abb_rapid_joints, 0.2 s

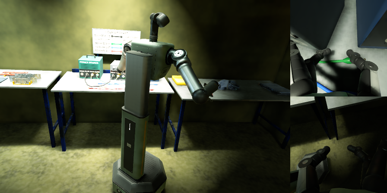R joints -51 45 38 132 -51 -8 139, 377 -344 1003, 60 41 -69, 57 -82 1, 43, tips 0 -31 144, 23 101 131, 0 30 146, -23 100 131. L joints 17 41 -34 79 19 -68 148, 616 537 886, 42 65 -64, 74 -65 -17, 39, tips 0 29 145, 23 -101 130, 0 -27 147, -23 -103 129. Torso joints 865. Base. Camera -1166 -852 1669, 74 54 -41, 61 -79 7
T_ROB_R: MoveAbsJ [-50.7,44.9,38.3,131.8,-51.2,-7.8,139.4], vmax, fine, tool0;
T_ROB_R: g_MoveTo 42.9;
T_ROB_R: Set_thumb [0.0,-31.0,144.5];
T_ROB_R: Set_index [23.0,101.0,130.7];
T_ROB_R: Set_middle [0.0,29.6,146.1];
T_ROB_R: Set_ring [-23.0,100.2,131.3];
T_ROB_L: MoveAbsJ [17.3,40.8,-34.0,78.6,19.1,-67.7,147.9], vmax, fine, tool0;
T_ROB_L: g_MoveTo 39.2;
T_ROB_L: Set_thumb [0.0,29.4,144.8];
T_ROB_L: Set_index [23.0,-101.2,130.5];
T_ROB_L: Set_middle [0.0,-27.5,146.6];
T_ROB_L: Set_ring [-23.0,-102.6,129.0];
Set_torso [865.0];
Set_base [0.0,0.0,0.0];

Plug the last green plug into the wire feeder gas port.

T_ROB_R: g_MoveTo 43.1;
T_ROB_R: Set_thumb [0.0,-31.1,144.4];
T_ROB_R: Set_index [23.0,103.2,128.5];
T_ROB_R: Set_ring [-23.0,103.4,128.2];
T_ROB_L: MoveAbsJ [17.2,40.1,-35.3,77.2,20.4,-66.3,148.2], vmax, fine, tool0;
T_ROB_L: Set_thumb [0.0,29.7,144.7];
T_ROB_L: Set_index [23.0,-102.5,129.6];
T_ROB_L: Set_middle [0.0,-27.4,146.6];
T_ROB_L: Set_ring [-23.0,-102.9,128.7];
Set_base [-0.1,0.0,0.0];
